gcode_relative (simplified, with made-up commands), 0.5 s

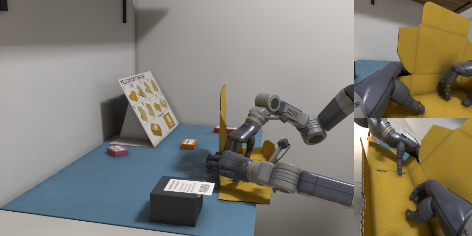R 525 -16 841, 9 10 -99, 67 73 13, 30, tips 14 25 125, 21 69 126, 4 70 125, -13 70 122, -27 72 109. L 570 106 864, 34 -78 -52, -87 -6 -49, 72, tips 13 6 124, 21 -75 125, 4 -87 125, -12 -85 122, -27 -87 109. Base. Camera 508 1215 1253, 18 -96 -21, -98 -19 1

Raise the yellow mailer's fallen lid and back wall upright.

T1 G91 G1 X0.6 Y-3.0 Z20.5 A0.0 B-0.2 C-0.3 S35.3
T1 M100 (thumb) 1.1 -0.2 -0.3
T1 M100 (little) -0.9 0.6 -0.1
T2 G91 G1 X1.3 Y-3.6 Z-13.5 A-0.1 B0.1 C0.2 S73.4
T2 M100 (thumb) -3.6 3.9 -1.0
